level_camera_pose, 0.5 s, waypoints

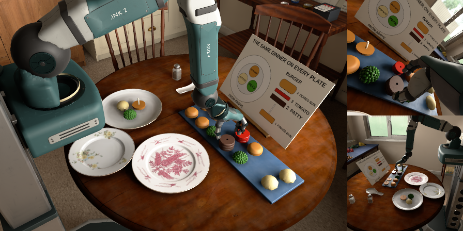R 195 736 755, 0 100 0, 94 0 35, 63, tips 15 8 124, 24 85 125, 7 86 126. Base. Camera 817, 0 65 76, 100 0 0
R549684439500600500594500535063t500500500i500500500m500500500 B500500500

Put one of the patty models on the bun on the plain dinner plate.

R549691439500600501593499536063
